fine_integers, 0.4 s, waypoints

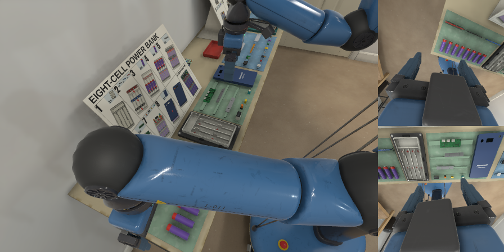R 458 -169 205, 0 0 -100, 0 -100 0, 94. L 533 322 205, 0 0 -100, 0 -100 0, 94. Base. Camera 408 399 626, 22 -57 -79, -96 -28 -7
45762,-16861,20534,31415,-1,-2,9400,53265,32207,20531,31416,0,-5,9400,0,0,0

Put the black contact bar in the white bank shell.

45784,-16859,20504,31415,-1,-2,9400,53288,32210,20497,31416,0,-5,9400,616,221,-135
